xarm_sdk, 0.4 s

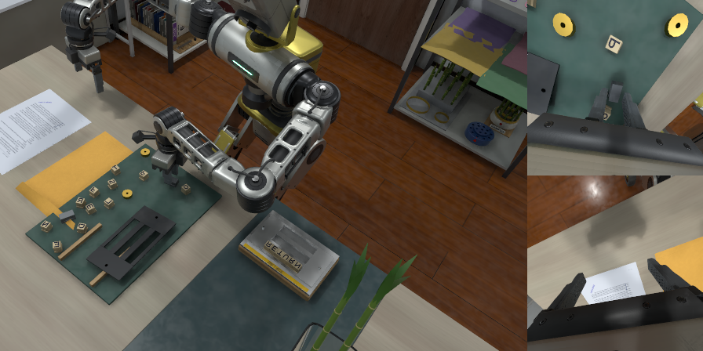R 350 -400 121, 0 0 -100, 3 100 0, 110. L 356 0 43, 0 0 -100, -92 -40 0, 27. Base. Camera 846 677 1075, -52 -38 -77, -70 70 13
right.set_servo_cartesian([349.7, -399.6, 120.7, 179.9, 0.1, 178.3])
right.set_gripper_position(850)
left.set_servo_cartesian([355.5, 0.1, 42.6, -179.9, 0.1, -66.4])
left.set_gripper_position(210)
base.move(0.0, 0.0, 0.0)

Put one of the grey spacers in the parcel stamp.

left.set_servo_cartesian([355.3, -0.1, 28.2, -179.9, 0.0, -66.5])
base.move(0.1, 0.1, 0.0)
